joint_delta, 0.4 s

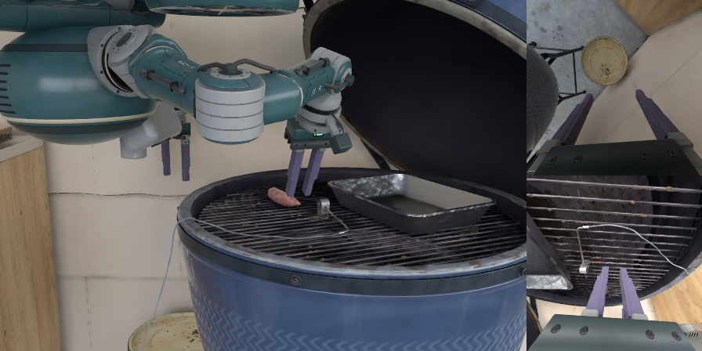R joints -44 73 50 120 102 -83 -50, 251 -302 910, 17 41 -90, -92 39 0, 20. L joints 57 51 -60 93 70 -94 36, 361 260 826, 0 0 -100, 0 100 0, 80. Torso joints 508. Camera -413 -945 1142, 65 72 -22, 74 -67 0

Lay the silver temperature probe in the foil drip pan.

R484719338261648676338500 L499501500501500500500500
